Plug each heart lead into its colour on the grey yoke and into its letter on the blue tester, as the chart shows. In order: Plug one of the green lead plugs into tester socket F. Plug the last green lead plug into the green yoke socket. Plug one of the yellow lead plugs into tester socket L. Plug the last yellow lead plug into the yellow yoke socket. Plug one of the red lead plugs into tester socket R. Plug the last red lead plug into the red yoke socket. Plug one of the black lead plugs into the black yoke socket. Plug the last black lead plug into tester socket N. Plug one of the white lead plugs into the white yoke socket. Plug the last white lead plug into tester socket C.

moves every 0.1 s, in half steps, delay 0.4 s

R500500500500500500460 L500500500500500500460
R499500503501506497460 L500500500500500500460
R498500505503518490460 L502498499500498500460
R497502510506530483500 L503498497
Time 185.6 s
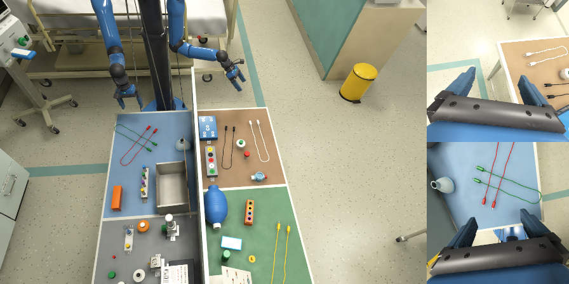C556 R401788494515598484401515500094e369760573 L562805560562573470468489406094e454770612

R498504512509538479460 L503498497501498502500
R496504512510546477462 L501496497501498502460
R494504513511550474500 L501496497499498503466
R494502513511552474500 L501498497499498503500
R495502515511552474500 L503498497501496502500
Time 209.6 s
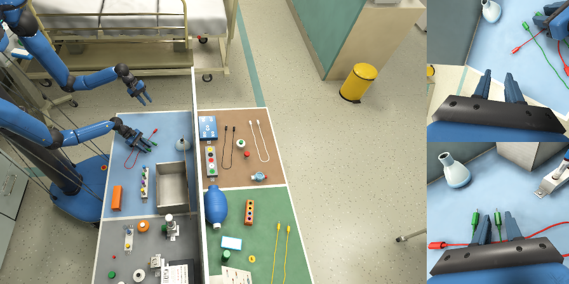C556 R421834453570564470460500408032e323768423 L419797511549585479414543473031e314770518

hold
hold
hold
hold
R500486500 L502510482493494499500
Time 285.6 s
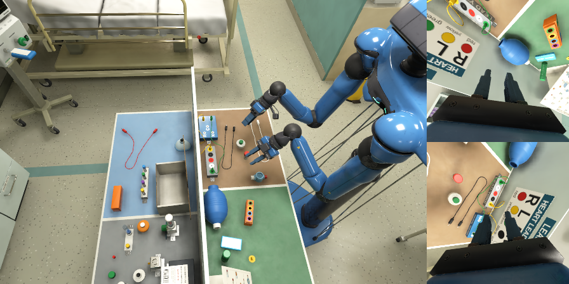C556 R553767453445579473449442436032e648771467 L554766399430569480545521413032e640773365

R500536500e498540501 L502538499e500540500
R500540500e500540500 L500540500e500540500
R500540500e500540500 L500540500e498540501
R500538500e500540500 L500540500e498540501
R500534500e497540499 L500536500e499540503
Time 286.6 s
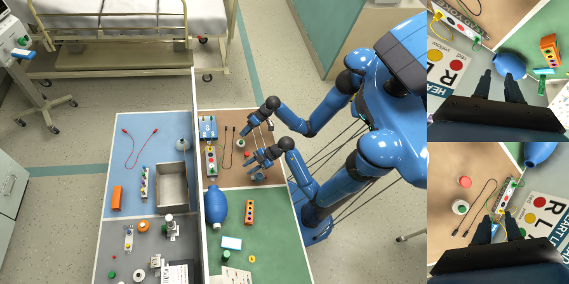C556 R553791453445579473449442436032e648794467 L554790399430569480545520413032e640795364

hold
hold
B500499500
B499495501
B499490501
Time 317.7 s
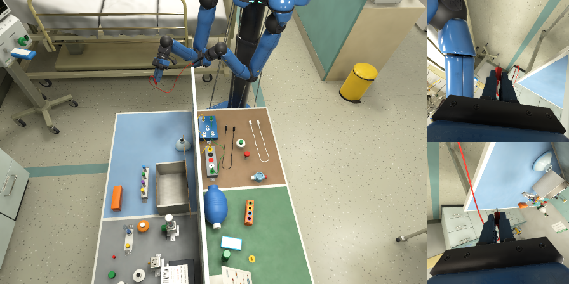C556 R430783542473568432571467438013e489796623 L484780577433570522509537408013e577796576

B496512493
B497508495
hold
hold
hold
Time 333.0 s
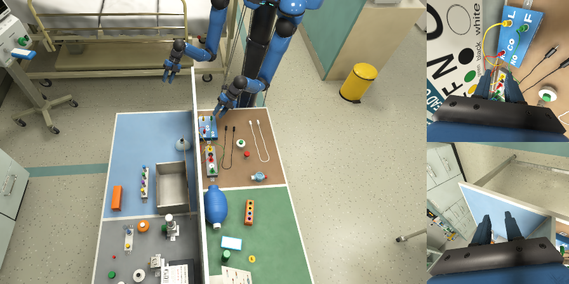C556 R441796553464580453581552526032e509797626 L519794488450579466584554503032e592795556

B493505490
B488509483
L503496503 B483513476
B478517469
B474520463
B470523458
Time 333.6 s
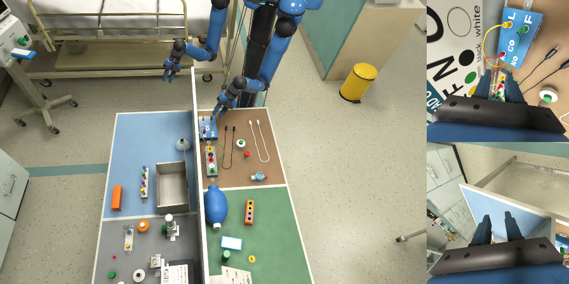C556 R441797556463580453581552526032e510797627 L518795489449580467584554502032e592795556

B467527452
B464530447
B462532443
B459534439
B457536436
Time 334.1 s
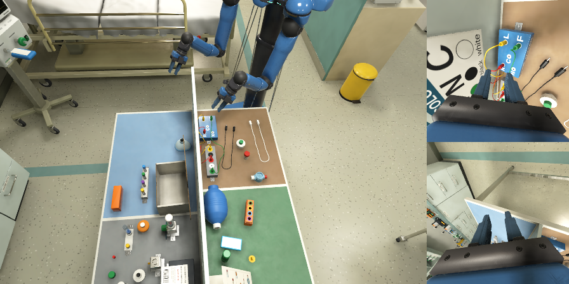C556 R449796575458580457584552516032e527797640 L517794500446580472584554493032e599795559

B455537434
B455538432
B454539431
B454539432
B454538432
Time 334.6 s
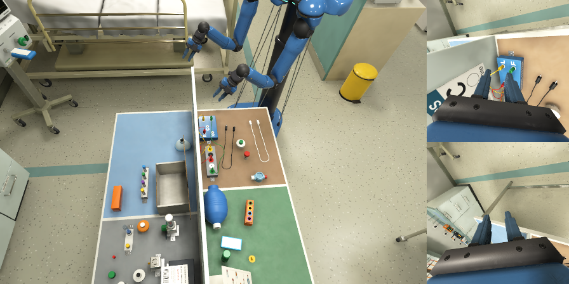C556 R471796613449580469585552496032e560797657 L519794524441580486579554473032e612795561

B456537434
B457536436
B459534439
B461532442
B463530446
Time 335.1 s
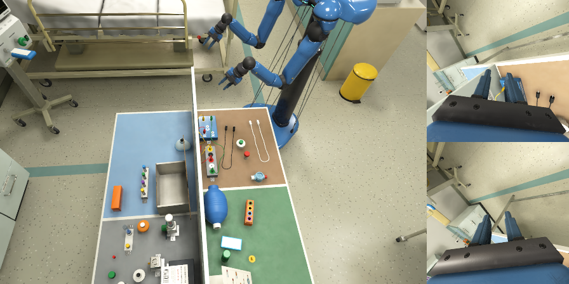C556 R505796648443580483581552473032e602797666 L528794549439580502570554453032e627795561

B466527450
B470524456
B474521462
B478517468
B482513474
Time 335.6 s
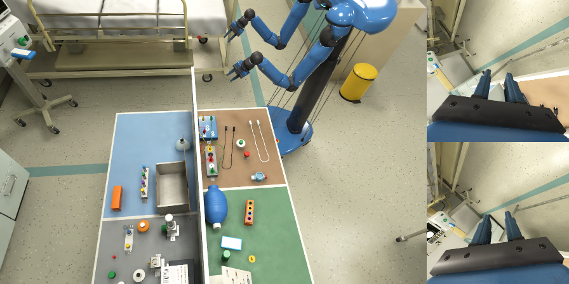C556 R538796668440580496573552457032e640797665 L540794567441579515558554439032e640795557

B487510481
B492506488
B497503495
B499503499
B500506500
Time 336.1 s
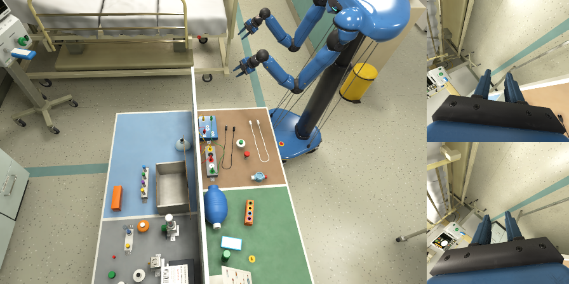C556 R566796678440580506565553446032e663797660 L551794578444579525547555431032e647795553

B500512499
B499518497
B498524496
B498528496
B499533495
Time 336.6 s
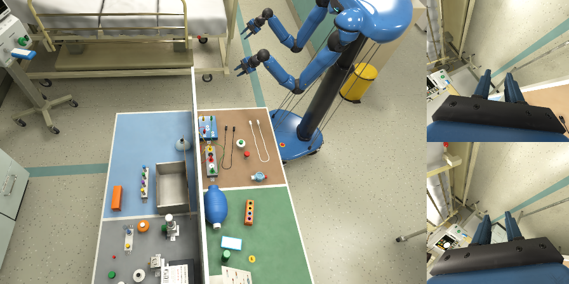C556 R569797679441580507564552444032e666797658 L552795579445580526546554430032e648795551

B499537494
B498541494
B498544493
B498548492
B498552492
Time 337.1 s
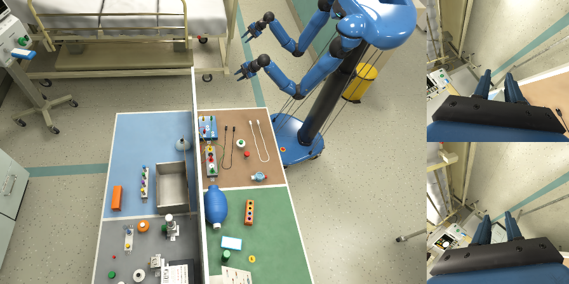C556 R570796667441580508563552443032e666797644 L552794567445579526545554429032e647795538

B498555492
B498557491
B498559491
B498561491
B498563491
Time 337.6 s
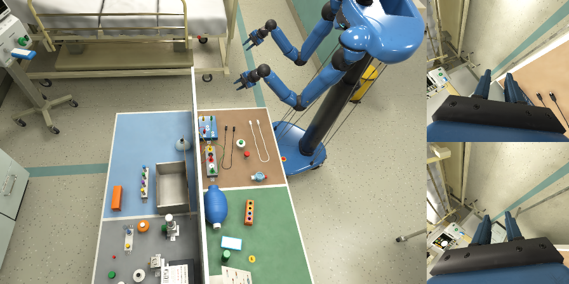C556 R571796645441580509562552441032e667797620 L550794545446580528543554428032e644795514

B497563490
B497563490
B498564490
B498563490
B498562491
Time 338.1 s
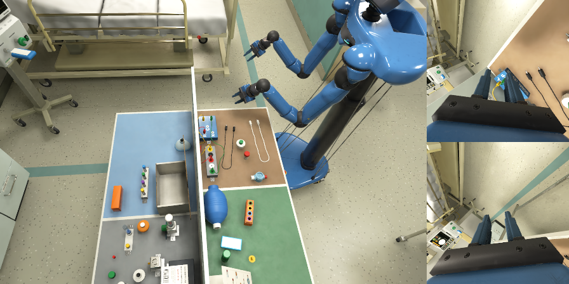C556 R571796615441580511560552439032e666797587 L547794517447580530540554426032e640795482

B498561491
B498559491
B498556491
B498554492
B498551492
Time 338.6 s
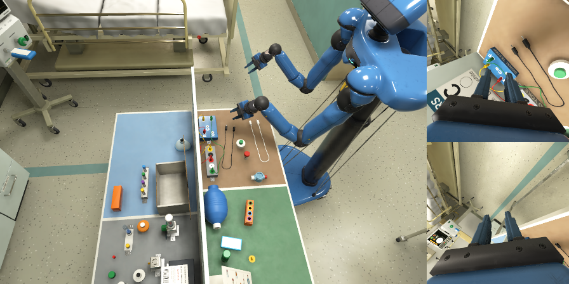C556 R570796585442580514557552437032e664797553 L542794487448580532537554425032e634795449

B498547493
B498543493
B498540494
B498536495
B499531495
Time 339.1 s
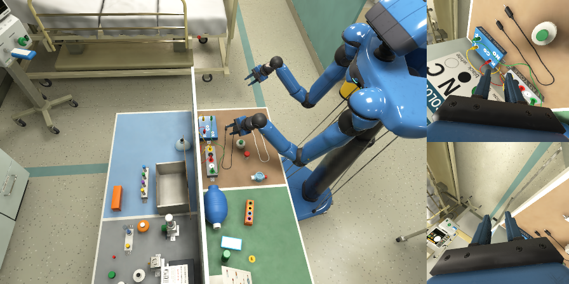C556 R568796557442580516555552435032e661797523 L537794461450579534535554424032e627795420

B499526496
B499521497
B499516498
B500511498
B500506499
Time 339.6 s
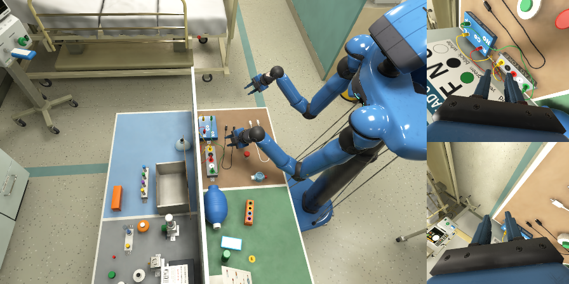C556 R567796539443580517554552434032e658797502 L533794443450579535533555423032e623795400

hold
hold
hold
hold
hold
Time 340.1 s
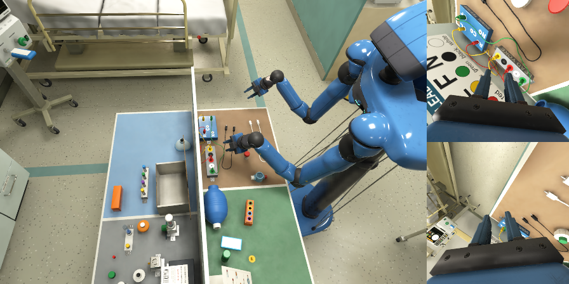C556 R566796532443580518553552434032e657797495 L531794437451579535532555423032e621795393

hold
R497498499502498499500 L523500508507496491500
R493498499504498500500 L548500522516490481500
R488500498504496500500 L565502534524484473500
R488500498504496500500 L573504544527480466500
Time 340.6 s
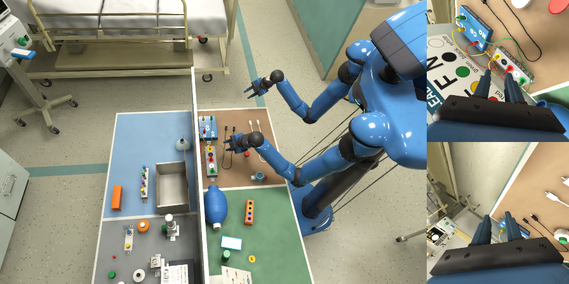C556 R566796532443580517553552433032e657797495 L531794437451580535532554423032e621795393

R488498496506496500500 L566516558528478457500
R488498496506494500500 L549528569528476450500
R483500496506494500500 L529542579525476449500
R481500497507494497500 L511550586521476451500
R481498497507494497500 L498556587517474450500
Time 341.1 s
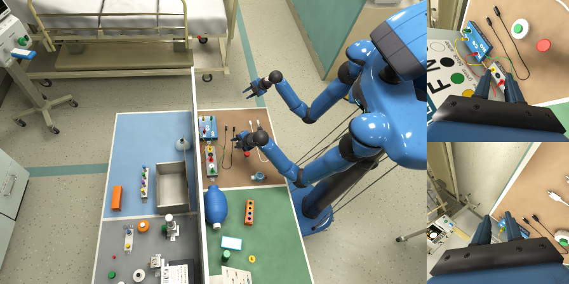C556 R563796532442580519555555437032e656797495 L545795444462582543552558437032e625796392

R483498494507492497500 L489556586514474454500
R483500494507492497500 L485556581511476457500
R481500495509492496500 L486554572508476460500
R480500493509492494500 L487544555507480469500
R483502494507494495500 L490532539504486479500
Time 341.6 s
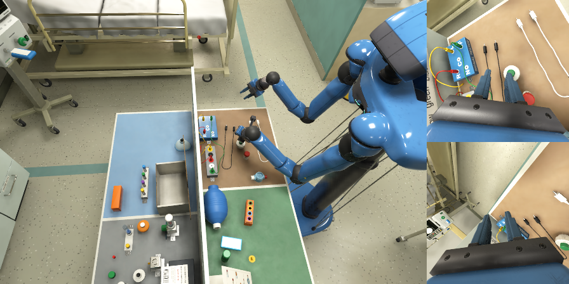C556 R559796531443579521559558444032e653796495 L552807466490583555587534465032e620794398

R484500493507494495500 L492520523501490487500
R484500493506494493500 L494510513501492491500
R487500494504494494500 L497506508
R488500496504494494500
R490500497504496494500
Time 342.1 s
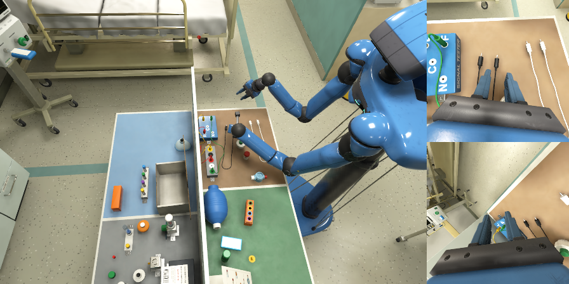C556 R554796529444580523566559453032e649795495 L548821484506579561599504484032e611789405

R492502497503496497500 L500500500500500500500
R492502497503496497500
R494500496502498495500
R497500497501498497500
R500500500
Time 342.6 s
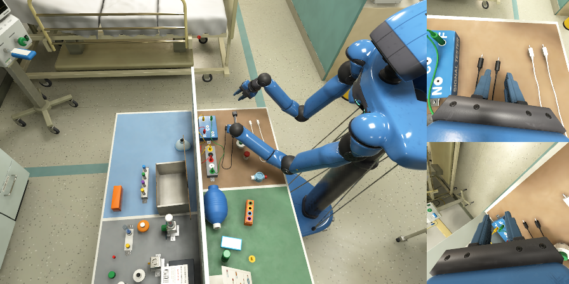C556 R550796528448582524571557459032e644794496 L548822486507579561599500488032e610788406

hold
hold
L502512510
L502528521
L503538529
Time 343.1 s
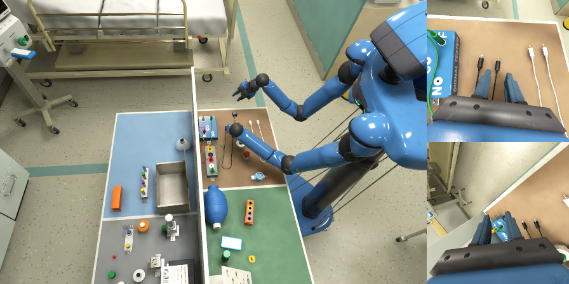C556 R549797527450583524574556462032e642793496 L548822486507579561599500488032e609788407

L504538533
L502532527
L504526520
L503518512
L500512506
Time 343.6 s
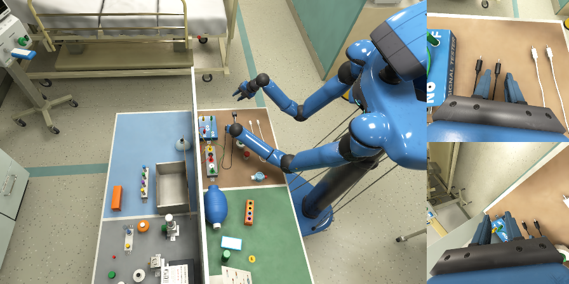C556 R549797527450583524574556462032e642793496 L548828490508579561599500488032e609787408

hold
L501502502
hold
hold
L500502500500500500468
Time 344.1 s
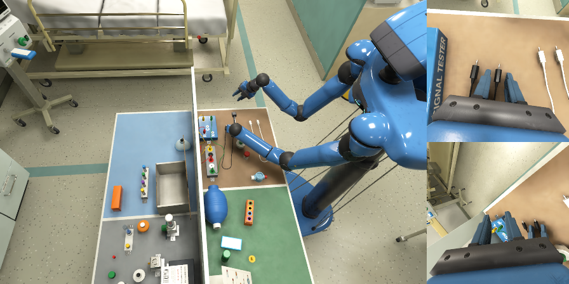C556 R549797527450583524574556462032e642793496 L549835495508579561599500488031e608786411

hold
hold
hold
hold
hold
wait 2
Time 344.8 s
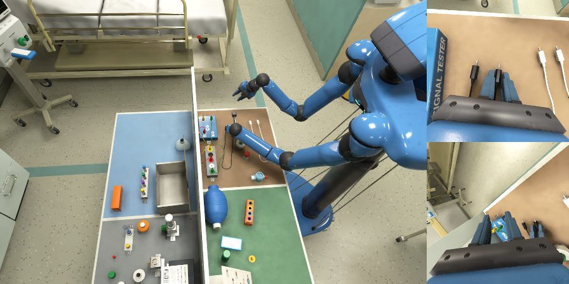C556 R549797527450583524574556462032e642793496 L549835495508579561599500488013e608786411

L502482499
L500458496
L494438481500502506500
L490428463503504512500
L486420449501504514500
L485418441500506517500
L486420437499506520500
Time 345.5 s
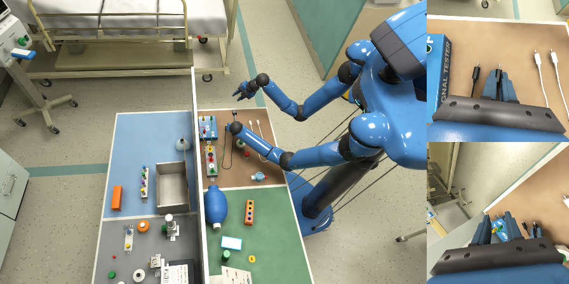C556 R549797527450583524574556462032e642793496 L549830495507579561599500488013e608786411

R499500496502500499500 L484422433496506523500
R490506485509500494500 L484426427494508528500
R482514471516500487500 L483436420491506532500
R474522452524498480500 L482454410485504534500
R467528440528496474500 L477468399480504536500
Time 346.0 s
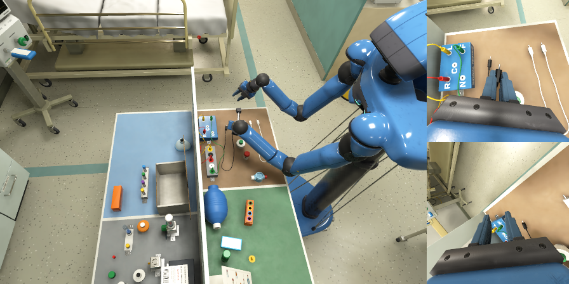C556 R549797527450583524574556462032e642793496 L545807479496579561597518483013e611789405

R466536432530498467500 L479486392474504538500
R469540428528498463500 L480502390471502540500
R473546427525496460500 L480510390467500537500
R478550429522496459500 L480512392466500533500
R483552431518496458500 L483516397465502531500
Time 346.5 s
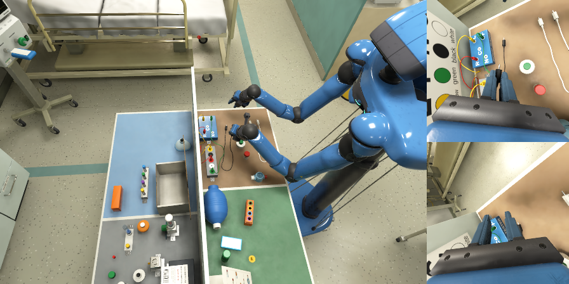C556 R542803516464584540584548474032e635791490 L539793454473581552586545474013e613792398

R489550435512496461500 L486520405465502527500
R495538450507496469500 L490518422471500520500
R499528466504496479500 L492514443478500515500
R500518478503496486500 L496508469
R502510488501498491500
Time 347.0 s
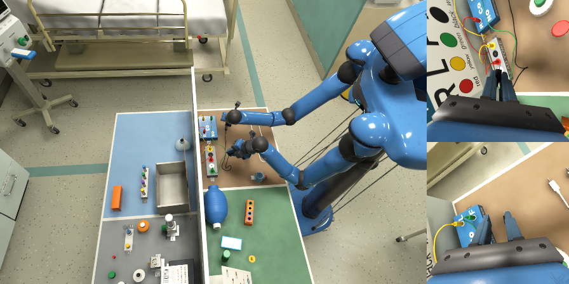C556 R535816496496581558597516484032e618780478 L534796425447580527568559456013e625796390

R500506494 L501500502498500501500
R499504496499500498500
R499500498 L500500500
hold
hold
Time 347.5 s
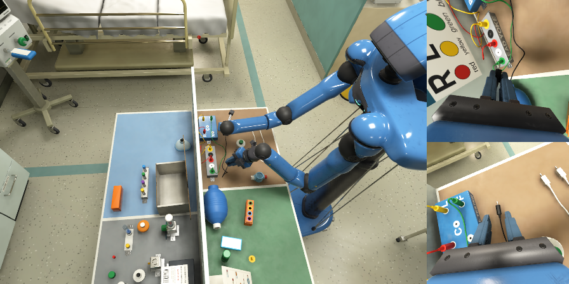C556 R535822488507579561599501487032e608771472 L533798414440578517562559449013e632798387

hold
hold
hold
hold
R499514509500496500500
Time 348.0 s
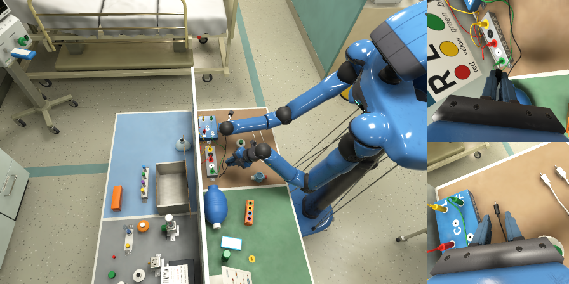C556 R535822488508579561599500487032e608770471 L533799414440578517562559448013e632798387

R501530519500492500500
R502538527500492500500
R499540530500492500500
R500534526
R501524519
R501516513
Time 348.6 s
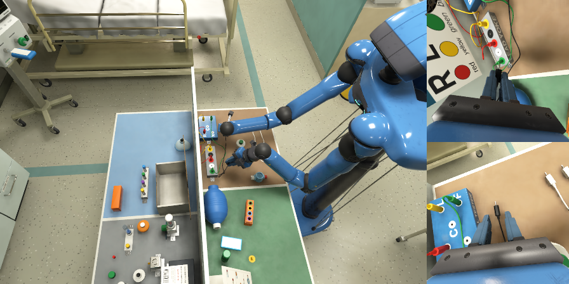C556 R535827491505579562600500491032e609771472 L533799414440578517562559448013e632798387

R501514508
hold
hold
R501504502
hold
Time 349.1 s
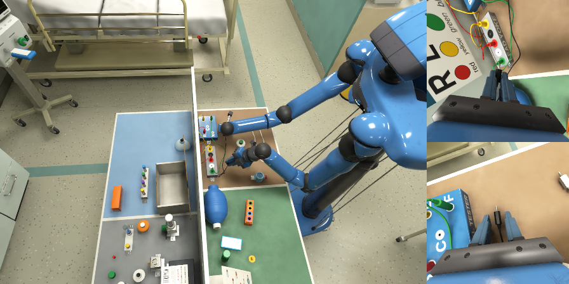C556 R535835496504579562600500494032e610773475 L533799414440578517562559448013e632798387

R501504502498500501468
hold
hold
hold
R498504501500500500500
hold
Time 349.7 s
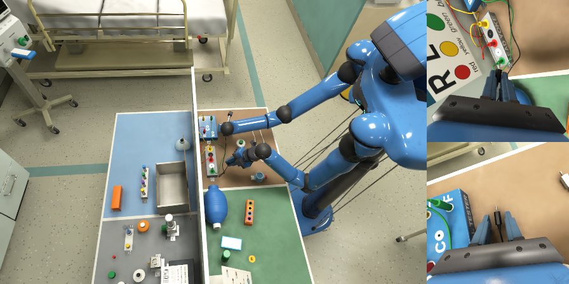C556 R535835497504579561600500494032e610773475 L533799414440578517562559448013e632798387

hold
hold
hold
R501484502 L502494506496504501500
R501462502499502503500 L504490511491510506500
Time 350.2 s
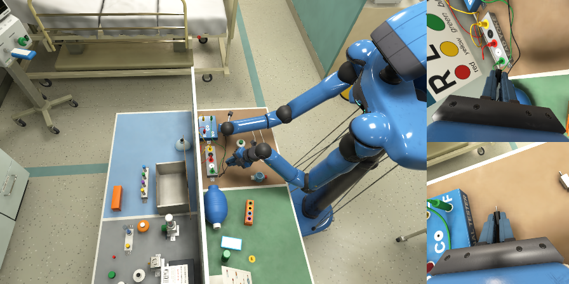C556 R535835497504579561600500494013e610773475 L533798414440578517562559448013e632798387

R502442499491510514500 L506486515488516507500
R505430496483516526500 L509484516486520508500
R509428494475522536500 L512480519483522511500
R511430496471524542500 L512478525481524512500
R511432496468524543500 L508482536479526513500
R509434494465524542500 L501492547479528513500
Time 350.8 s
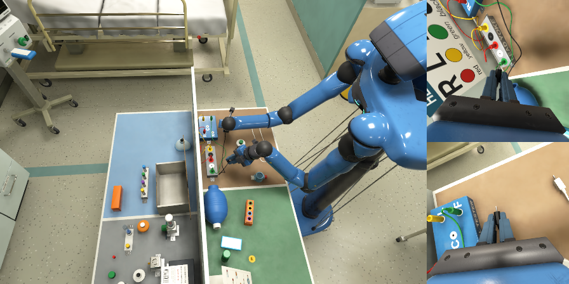C556 R535825496500582557599507489013e613776477 L534796417438577517555557439013e632798387

R506436493462524539500 L494506554481528512500
R503438490461524537500 L486518557483524511500
R496446489459522533500 L481526555485520510500
R490460485457522532500 L476532548482518509500
R478482478454524529500 L466536539478516511500
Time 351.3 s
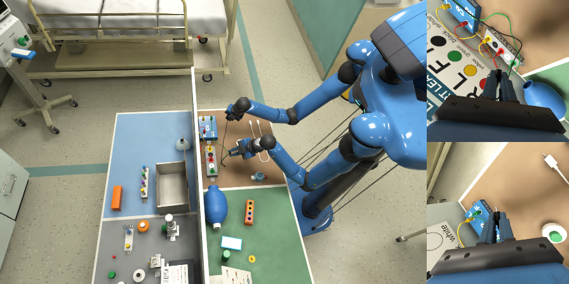C556 R538806495475591532584537460013e624785482 L536793427434573518530548418013e633798388

R471502475452524526500 L458536530475514512500
R463520478451524524500 L452534519471508514500
R460534481451526524500 L451530511467502513500
R458538487453530523500 L454524510467498513500
R458538491458532523500 L461520509470496512500
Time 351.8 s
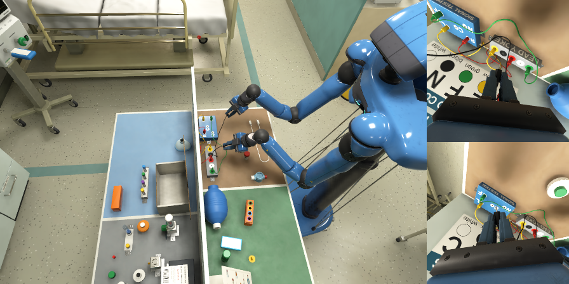C556 R535796490451587503559536427013e630788487 L528801440430569517510533406013e630797392

R456538487467538524500 L468518506478496509500
R459536484475540523500 L478518504487496505500
R467534483485530517500 L487516501494498502500
R475532486494518511500 L493514499
R484526491 L495512498
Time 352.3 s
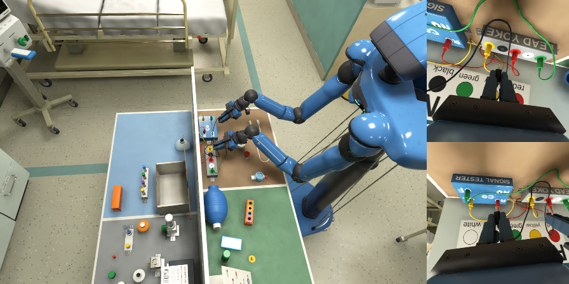C556 R523805486431571485529508405013e637791490 L516809443422563498507505400013e624795399

R492518497501502502500 L496510500
hold
R500504500 L500500500
R500502500
hold
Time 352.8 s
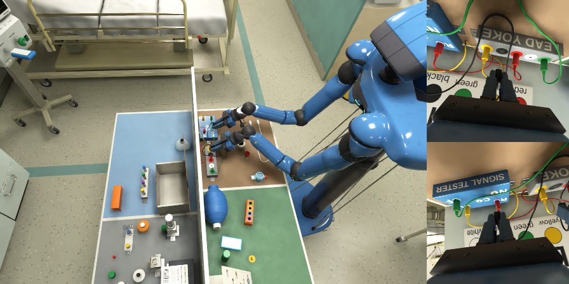C556 R516813483421561493509500400013e640793487 L512813443422562494509501400013e622794401

L500500500498500501500
L500500500
hold
hold
R507512495
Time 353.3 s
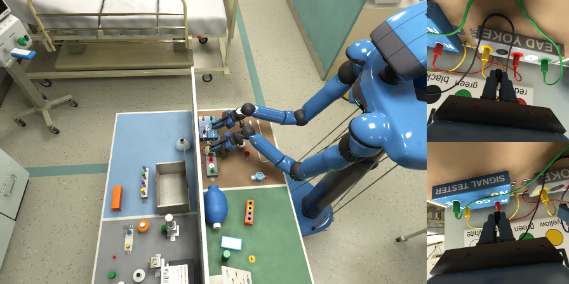C556 R515814483421561493509500400013e640793487 L512813443421562494509501400013e621794401

R512524491497500499500
R512530491
R504528494
R490518496
R475506497
R469500497
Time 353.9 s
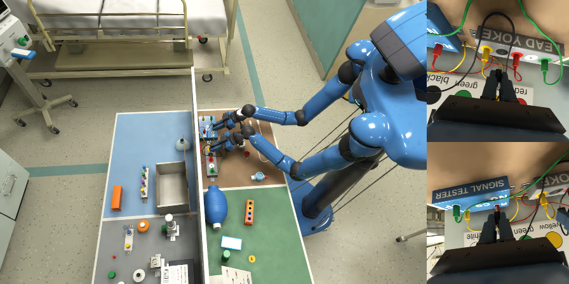C556 R516817482422562493509500400013e642793487 L512813444421561494509501400013e621794401

R473498498
R495494504
R518490512
R524490512
R519492505
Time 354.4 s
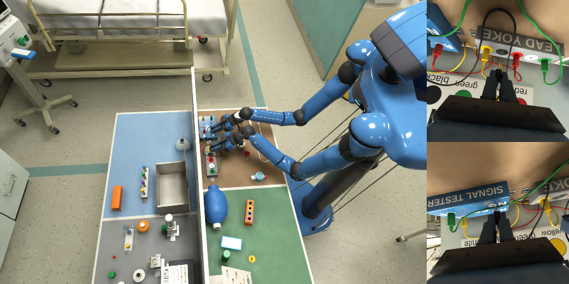C556 R513821481422562493509499400013e638792487 L512813444421561494509501400013e621794401

R509496501
R503498501
hold
R502500499
hold
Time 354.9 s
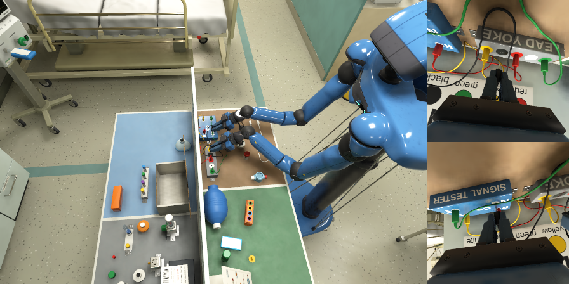C556 R515819483421561493509499400013e640793487 L512813444421561494509501400013e621794401

hold
hold
hold
R490498496
R481498490
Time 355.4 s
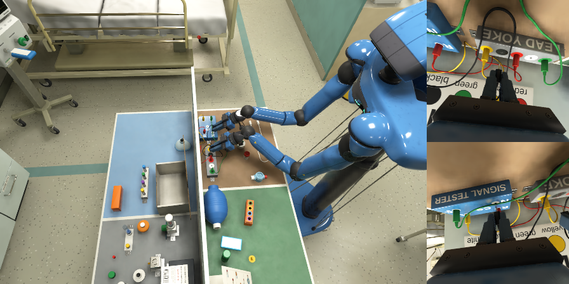C556 R515819483422562493509499400013e641793487 L512814444421561494509501400013e621794401

R486508491
R494514496
R508512499501500502500
R521504498
R527500498
